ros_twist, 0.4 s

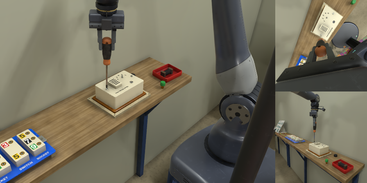R 523 139 258, 1 1 -100, -59 -81 -1, 31. Base. Camera -242 671 720, 61 -55 -57, -64 -76 4

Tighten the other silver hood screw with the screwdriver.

twist: {linear: {x: -0.001, y: 0.000, z: -0.021}, angular: {x: 0.00, y: 0.00, z: -0.46}}
gripper: {position: 0.022}
cmd_vel: {linear: {x: 0.000, y: 0.000}, angular: {z: 0.000}}
